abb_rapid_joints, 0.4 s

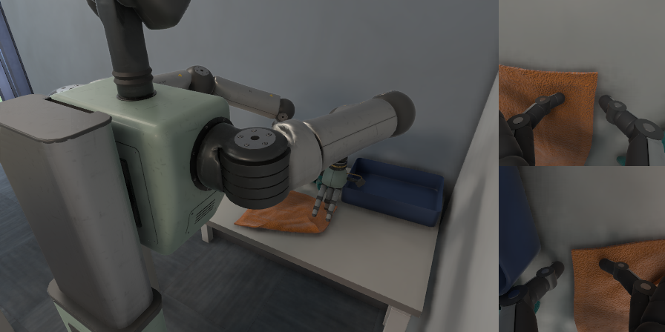R joints 94 28 -120 77 -64 11 -41, 597 -225 21, -3 0 -100, -100 -2 3, 45, tips 0 -32 145, 23 103 129, 0 30 147, -23 103 129. L joints 90 -6 -119 56 -67 18 -25, 593 -23 20, -4 0 -100, 100 1 -4, 43, tips 0 31 145, 23 -103 129, 0 -30 146, -23 -103 129. Torso joints 680. Base. Camera -317 -473 726, 72 46 -52, 53 -85 -1
T_ROB_R: MoveAbsJ [94.3,27.9,-120.3,77.0,-63.9,11.1,-40.8], vmax, fine, tool0;
T_ROB_R: g_MoveTo 44.7;
T_ROB_R: Set_thumb [0.0,-32.3,144.8];
T_ROB_R: Set_index [23.0,103.0,128.6];
T_ROB_R: Set_middle [0.0,30.1,146.6];
T_ROB_R: Set_ring [-23.0,102.8,128.7];
T_ROB_L: MoveAbsJ [90.3,-5.8,-118.5,55.6,-66.8,17.5,-24.9], vmax, fine, tool0;
T_ROB_L: g_MoveTo 43.4;
T_ROB_L: Set_thumb [0.0,31.4,145.0];
T_ROB_L: Set_index [23.0,-102.5,128.9];
T_ROB_L: Set_middle [0.0,-29.7,146.5];
T_ROB_L: Set_ring [-23.0,-102.5,128.9];
Set_torso [680.3];
Set_base [0.0,0.0,0.0];

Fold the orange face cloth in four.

T_ROB_R: MoveAbsJ [94.1,28.4,-120.1,78.7,-63.8,10.2,-40.2], vmax, fine, tool0;
T_ROB_R: g_MoveTo 37.4;
T_ROB_R: Set_thumb [0.0,-27.3,144.8];
T_ROB_R: Set_index [23.0,102.3,128.9];
T_ROB_R: Set_middle [0.0,25.2,146.7];
T_ROB_R: Set_ring [-23.0,102.5,128.6];
T_ROB_L: MoveAbsJ [90.2,-4.9,-118.1,57.0,-66.9,16.6,-24.0], vmax, fine, tool0;
T_ROB_L: g_MoveTo 35.9;
T_ROB_L: Set_thumb [0.0,26.4,145.0];
T_ROB_L: Set_index [23.0,-102.3,129.1];
T_ROB_L: Set_middle [0.0,-24.6,147.2];
T_ROB_L: Set_ring [-23.0,-102.3,129.1];
Set_base [0.1,0.1,0.0];
